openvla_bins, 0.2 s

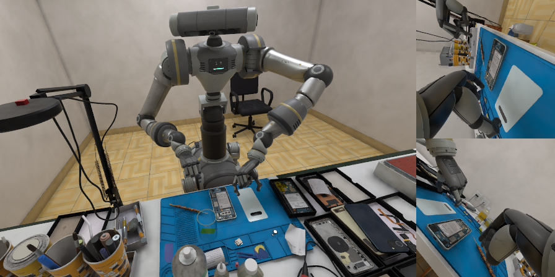R -35 157 705, 30 95 -3, 36 -14 -92, 0, tips 17 37 68, 15 40 105, 5 36 63, -8 34 56, -19 33 50. L 144 191 669, 19 97 -17, 97 -15 21, 44, tips 13 -1 100, 13 -78 101, 5 -37 62, -8 -34 55, -18 -33 50. Camera 555, -6 -87 -49

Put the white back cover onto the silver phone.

127 128 128 128 128 128 0 128 128 128 128 128 128 128 128 128 128 128 128 128 128 128 131 128 131 129 137 126 139 128 128 128 128 128 128 128 128 128 128 128 128 128 128 128
